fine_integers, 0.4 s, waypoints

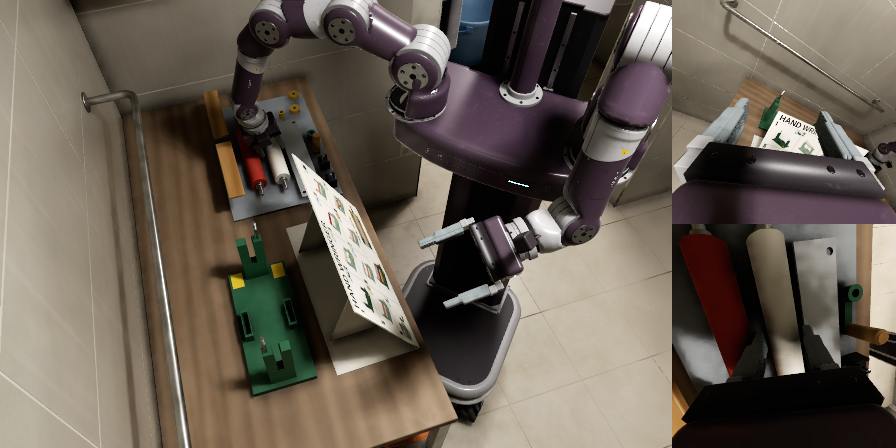R 58 -598 53, -32 2 -95, -69 69 24, 50. L 446 15 391, 63 -71 -32, -63 -70 34, 94. Base. Camera 942 119 1170, -52 -31 -80, -47 88 -3
5802,-59826,5262,11226,-26079,-2069,5044,44596,1512,39107,20628,-5108,12494,9400,0,0,0

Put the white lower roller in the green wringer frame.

5260,-59662,3862,11220,-26072,-2031,5044,44607,1503,39111,20614,-5098,12501,9400,9,-7,7
